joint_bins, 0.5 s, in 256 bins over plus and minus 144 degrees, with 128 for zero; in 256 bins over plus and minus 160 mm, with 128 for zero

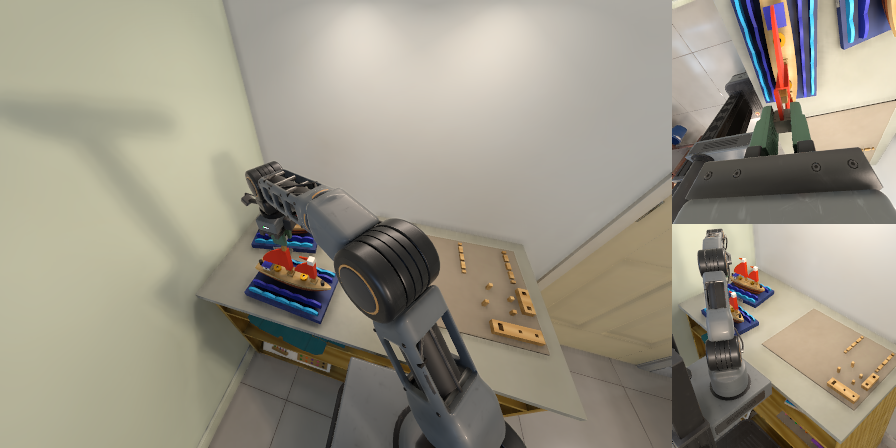R joints -55 36 69 0 75 -31, 374 447 1081, 0 -1 -100, 100 -7 0, 18. Torso joints 526. Base. Camera 18 190 1555, 67 19 -71, 27 -96 0

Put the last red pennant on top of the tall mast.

128 129 128 128 127 128 1 128 128 128 128
